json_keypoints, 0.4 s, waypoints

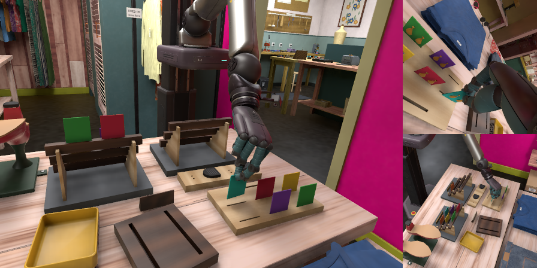R 709 -251 90, 0 -35 -94, 99 -13 5, 0, tips 14 37 124, 24 48 125, 7 51 126, -10 42 56, -22 42 51. Base. Camera 1051 -581 355, -78 51 -36, 52 85 6
{"arm": {"points": [709.0, -209.9, 202.8, 698.8, -250.1, 89.7, 718.6, -252.7, 90.6], "thumb": [14.3, 37.5, 124.4], "index": [23.7, 48.4, 125.0], "middle": [6.7, 51.2, 125.6], "ring": [-9.7, 41.9, 56.3], "little": [-22.0, 41.8, 51.1]}, "base": [0.0, 0.0, 0.000]}

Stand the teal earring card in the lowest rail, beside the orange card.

{"arm": {"points": [694.6, -205.4, 245.3, 684.6, -246.2, 132.4, 704.3, -248.9, 133.4], "thumb": [15.9, 49.4, 120.1], "index": [22.1, 44.6, 123.1], "middle": [6.0, 45.8, 122.9], "ring": [-9.8, 42.1, 55.9], "little": [-21.7, 41.9, 50.8]}, "base": [-0.1, 0.0, 0.000]}
